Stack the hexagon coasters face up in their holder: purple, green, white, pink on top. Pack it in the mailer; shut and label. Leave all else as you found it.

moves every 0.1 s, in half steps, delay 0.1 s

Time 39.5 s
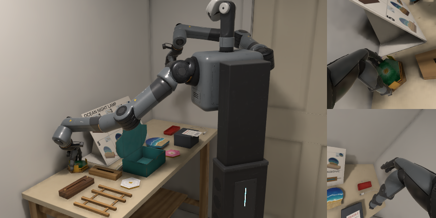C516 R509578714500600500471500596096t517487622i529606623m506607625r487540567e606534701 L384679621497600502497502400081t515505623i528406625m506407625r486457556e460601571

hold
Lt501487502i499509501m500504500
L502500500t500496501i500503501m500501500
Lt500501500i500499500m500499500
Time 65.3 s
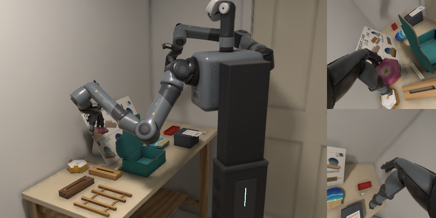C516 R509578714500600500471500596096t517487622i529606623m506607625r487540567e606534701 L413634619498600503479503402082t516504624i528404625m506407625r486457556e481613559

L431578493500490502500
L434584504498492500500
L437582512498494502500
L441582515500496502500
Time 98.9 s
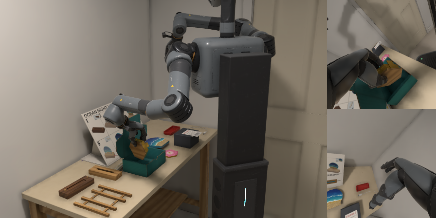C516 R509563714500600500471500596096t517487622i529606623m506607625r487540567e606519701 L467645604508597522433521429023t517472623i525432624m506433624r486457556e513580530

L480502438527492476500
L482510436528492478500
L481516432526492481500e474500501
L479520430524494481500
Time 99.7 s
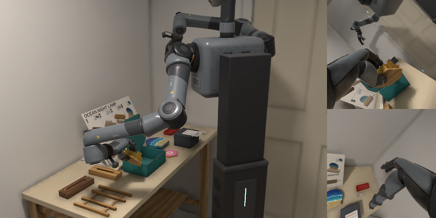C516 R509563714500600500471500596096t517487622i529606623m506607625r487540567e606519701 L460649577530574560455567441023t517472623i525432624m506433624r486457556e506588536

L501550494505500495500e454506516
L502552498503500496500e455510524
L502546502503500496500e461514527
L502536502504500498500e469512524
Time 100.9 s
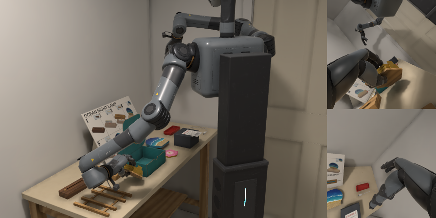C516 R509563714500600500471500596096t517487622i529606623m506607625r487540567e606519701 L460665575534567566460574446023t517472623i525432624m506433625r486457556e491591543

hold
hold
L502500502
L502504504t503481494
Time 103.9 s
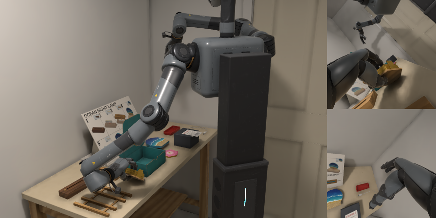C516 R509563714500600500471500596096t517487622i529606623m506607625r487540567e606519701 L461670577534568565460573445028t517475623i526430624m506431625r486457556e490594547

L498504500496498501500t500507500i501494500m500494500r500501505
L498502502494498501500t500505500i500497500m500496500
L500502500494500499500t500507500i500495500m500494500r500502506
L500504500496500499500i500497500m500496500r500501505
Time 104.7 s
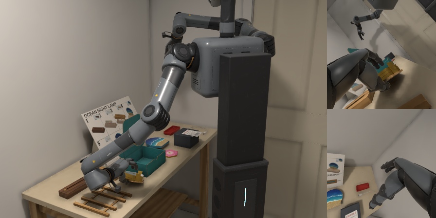C516 R509563714500600500471500596096t517487622i529606623m506607625r487540567e606519701 L460673577534573560461569439054t517491623i527420624m506420625r487460566e491593545

L498508498494502501500t500504500i500495500m500495500
L498508498496502501500t500503500i500496500m500496500
L500508500496502501500t500503500i500495500m500495500
L500508500494502501500t500503500i500495500m500496500
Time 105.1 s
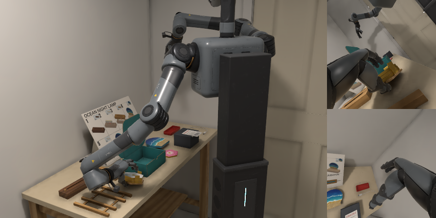C516 R509563714500600500471500596096t517487622i529606623m506607625r487540567e606519701 L460675577534575557459566437066t517497623i527414625m506414625r487460566e490593546

L498506498492502501500t500502500m500496500
L495506495492502503500t500502500i500497500m500497500
L495506491489500507500t500503500
L493504489487500510500t500506500i500498500m500498500
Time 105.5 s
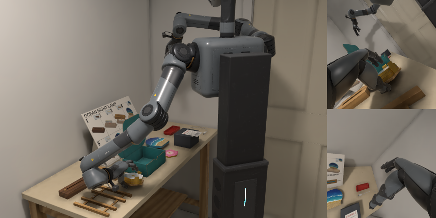C516 R509563714500600500471500596096t517487622i529606623m506607625r487540567e606519701 L459676576534578552457562434069t517496623i528410625m506410625r487460566e489593546

L492504485485500510500
L492504487487500508500t500508500i500498500m500498500
L495504489489500507500t500508499
L495504491491500507500
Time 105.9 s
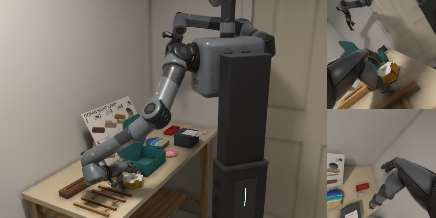C516 R510563714500600500471500596096t517487622i529606623m506607625r487540567e606519701 L457677573528585543453552428073t517497624i528408625m506408625r487460566e492590542

Lt499508499
hold
Lt499506499
L500504498
hold
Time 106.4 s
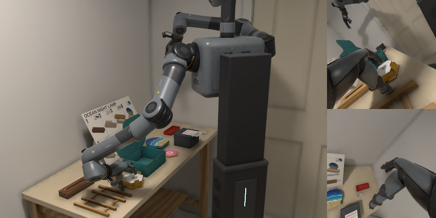C516 R510563714500600500471500596096t517487622i529606623m506607625r487540567e606519701 L457677572526588541452548427076t517499624i528407625m506407625r487460566e493589540

hold
L499490496
L499476496500500500500
L500468498496500502500t500499500
L502464500491500505500t500496500e520468467
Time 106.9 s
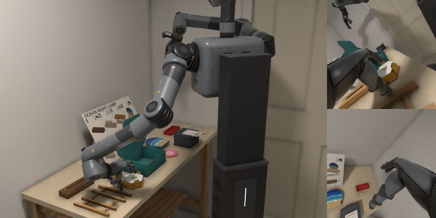C516 R509563714500600500471500596096t517487622i529606623m506607625r487540567e606519701 L457674572526588540452548427081t516504623i528407625m506407625r487460566e495587538

L504456501483500510500e531452456
L515446504478500515500i500499500m500498500e544440450
L547448502484508514500e567450457
L579456500491518511500t500501501i500498500m500498500e590478477
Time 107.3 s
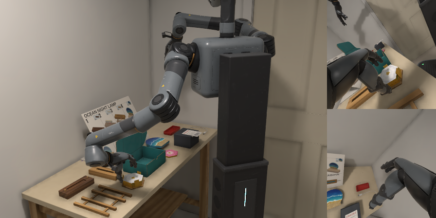C516 R509563714500600500471500596096t517487622i529606623m506607625r487540567e606519701 L458665572519594529449535421077t516501623i528407625m506407625r487460566e502577529

L597468502495524511500t500502501i500498500m500498500e606502495
L604476507495526509500m500499500e608508509
L605486519497528506500t501502500i500497500m500498500e601512519
L603494533497528506500t501503500i500496500m500497500e597520534
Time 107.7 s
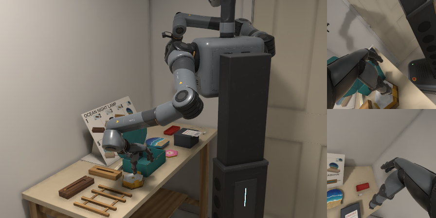C516 R509563714500600500471500596096t517487622i529606623m506607625r487540567e606519701 L477657572515597521434525429081t516502624i528405625m506404625r487460566e524575527

L595502550497528506500m500497500e588524541
L586508562497528506500t500503500i500498500m500497500e568522542
L578514575497526506500e542516531
L567518584497524506500t500502500i500498500m500497500e512508513
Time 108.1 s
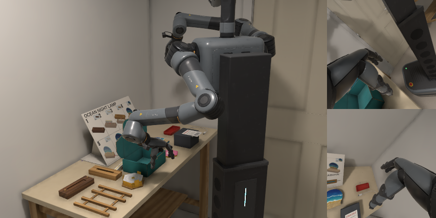C516 R509563714500600500471500596096t517487622i529606623m506607625r487540567e606519701 L498657582513598515419520445088t517506624i528401625m506401625r487460566e543579535

L558520589497524506500e468504490
L552520594497524506500t500502499i500498500m500497500e432508476
L546520595497522506500e407522482
L543518599499522506500t500503499i500498500m500498500e395538499
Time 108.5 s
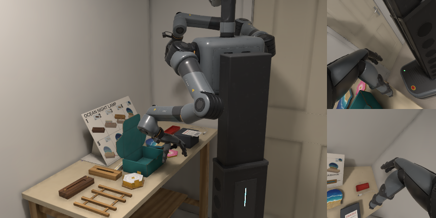C516 R510563714500600500471500596096t517487622i529606623m506607625r487540567e606519701 L512662602510599510409513460093t517508623i529398625m506398625r487460566e538581534

L541516600499520506500e417558529
L539514602499520506500t500501500e445572557
L535510604499522506500t500501500i500498500m500498500e459578576
L533504605499522506500m500499500e463574587
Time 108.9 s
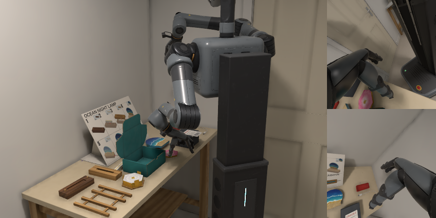C516 R509563714500600500471500596096t517487622i529606623m506607625r487540567e606519701 L521666623507600507403508476096t517511623i529398625m506396625r487460566e520593540

L532500607499522506500t500502500i500497499m500497500e464570599
L529496605497522506500e469562607
L529492599499516504500e460546602
L526488593500510502500e455532592
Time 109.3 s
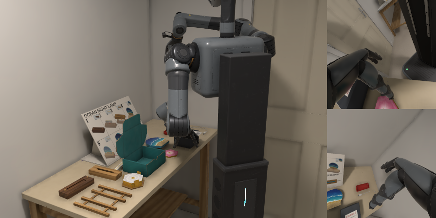C516 R509563714500600500471499596096t517487622i529606623m506607625r487540567e606519701 L528667646503600504400503493096t517512622i529394623m506393625r487460566e512608561

L519490568
L511494543500502500500
L506496519
L503496506
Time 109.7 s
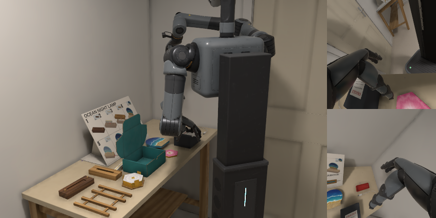C516 R509563714500600500471500596096t517487622i529606623m506607625r487540567e606519701 L532665662501600503400502498096t517512622i529394623m506393625r487460566e506614577

hold
L500500500
B499500500
B490500500
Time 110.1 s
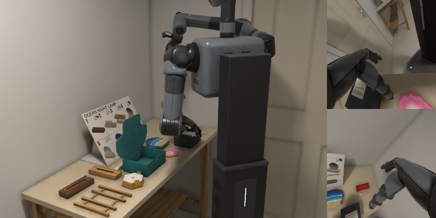C516 R509563714500600500471500596096t517487622i529606623m506607625r487540567e606519701 L533664663502600503400502498096t517512622i529394623m506393625r487460566e506614578

B476500500
B463500501
B458500502
B462500502
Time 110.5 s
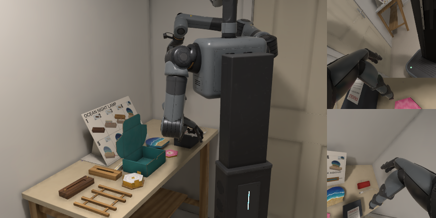C516 R512564708500600500471500596096t517487622i529606623m506607625r487540567e609519692 L535665656502600502400502498096t517512622i529394623m506393625r487460566e509614569

B477500501
B492500503
B500500510
B502500520
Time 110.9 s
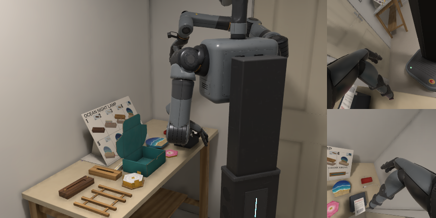C516 R516561691499600501470498595096t517487622i529606623m506607625r487540567e611519682 L539664641501600504400501498096t517512622i529394623m506393625r487460566e512614558

B501500532
R500492482 L500496488 B500500544
B499500553
B500500562
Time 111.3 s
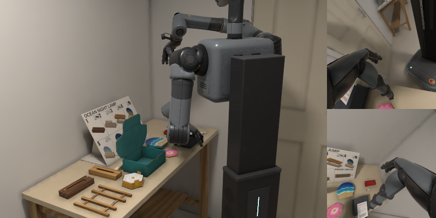C516 R504563689500600500462500592096t517487622i529606623m506607625r487540567e601519685 L532665640501600503401502489096t517512622i529394623m506393625r487460566e514614553

B500500568
B500500573
R498502502 B500500576
B500500577
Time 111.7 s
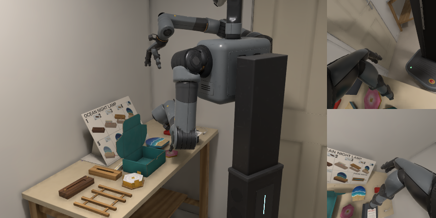C516 R483563672500600500444500583096t517487622i529606623m506607625r487540567e579519687 L520665629501600503405502469096t517512622i529394623m506393625r487460566e520614540

B500500577
B500500576
L500500500 B500500571
B500500564
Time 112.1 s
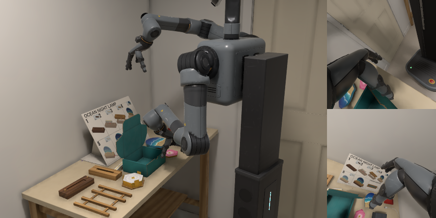C516 R463563645500600500426500567096t517487622i529606623m506607625r487540567e553519684 L509664614500600504415502448096t517512622i529394623m506393625r487460566e529614527

L500500502 B500500557
B500500548
R502498500 B499500538
B499500526
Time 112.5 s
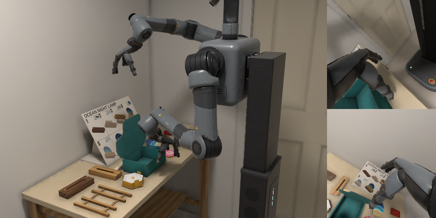C516 R452563625500600500415500553096t517487622i529606623m506607625r487540567e534519678 L503665601499600504425502433096t517512622i529394623m506393625r487460566e539614520

R502500504 B500500515
R503500508 L502500504
hold
R500500502
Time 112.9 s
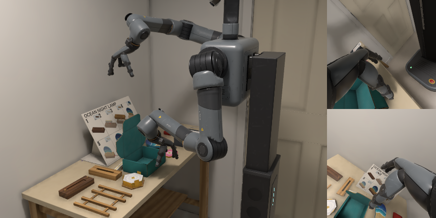C516 R450563618500600500413499549096t517487622i529606623m506607625r487540567e528519675 L502665597499600504429502429096t517512622i529394623m506393625r487460566e542614517

L500500500
hold
hold
hold
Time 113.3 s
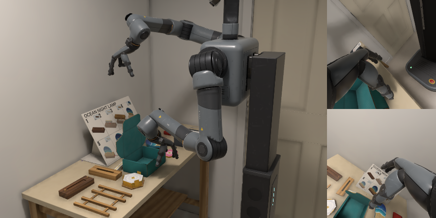C516 R450563618500600500413500549096t517487622i529606623m506607625r487540567e529519676 L502665597499600503429502430096t517512622i529394623m506393625r487460566e542614518

hold
L507486511
L515468522e488500498
L521450542e474502501
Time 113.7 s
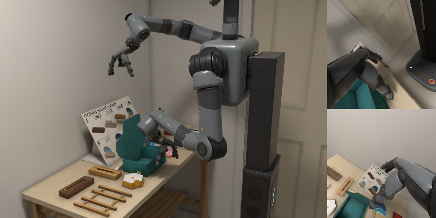C516 R450563618500600500413500549096t517487622i529606623m506607625r487540567e529519676 L503663598499600503429502430096t517512622i529394623m506393625r487460566e542614518

L526442563e471506522
L524444582e454508536
L520452596500498500500e435506542
L515466603e428502555
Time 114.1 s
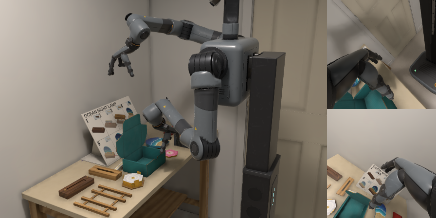C516 R450563618499600500413500549096t517487622i529606623m506607625r487540567e529519676 L508652611499600503429502430096t517512622i529394623m506393625r487460566e534615522

L509482606e421494560
L504500608e409484562
L495520603e409474562
L486544597504500499500e415468561
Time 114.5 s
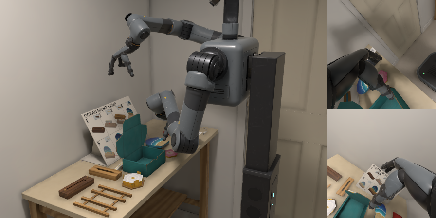C516 R450563618499600500413500549096t517487622i529606623m506607625r487540567e529519675 L510648634499600502429501429096t517512622i529394623m506393625r487460566e516613535

L480562585e425462560
L475572572e437460558
L473570558e467470559
L479556541
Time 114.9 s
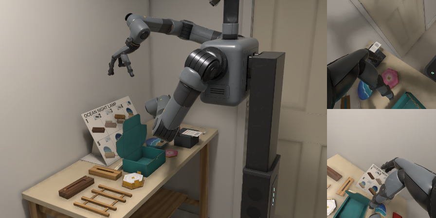C516 R450563618500600500413500549096t517487622i529606623m506607625r487540567e529519675 L506660653499600502429501429096t517512622i529394623m506393625r487460566e499605550

L487538526
L493520511
hold
hold
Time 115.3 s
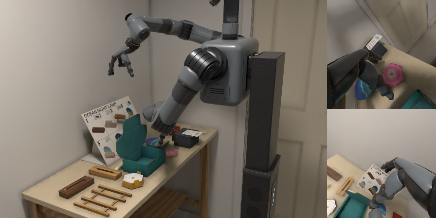C516 R450563618500600500413500549096t517487622i529606623m506607625r487540567e529519676 L503669659499600503430502429096t517512622i529394623m506393625r487460566e499603558

hold
hold
hold
L502516504500504500500
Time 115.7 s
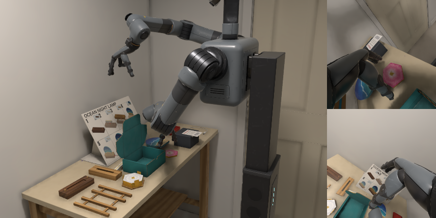C516 R450563618500600500413500549096t517487622i529606623m506607625r487540567e529519676 L503669659499600504430502429096t517512622i529394623m506393625r487460566e499603558

L503534506500510500500
L503544506500514500500
L503548508500514500500
L503542506500510500500
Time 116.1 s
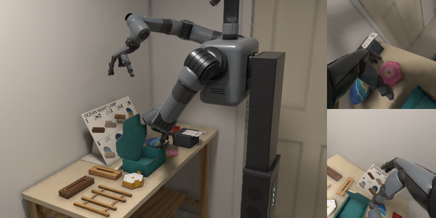C516 R450563618500600500413500549096t517487622i529606623m506607625r487540567e529519676 L503677660499600504424502435096t517512622i529394623m506393625r487460566e500602562

L502532502
L500522500
L500516498
L500508498
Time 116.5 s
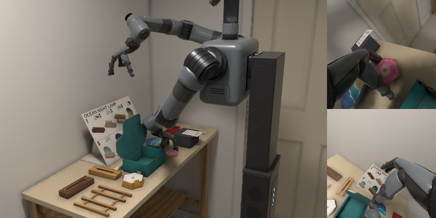C516 R450563618500600500413500549096t517487622i529606623m506607625r487540567e529519676 L503684661499600504422502437096t517512622i529394623m506393625r487460566e502600568

hold
Lm500501500
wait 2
L500504498t500496501i500504501m500505500
L500506498t500493502i500503501m500504501
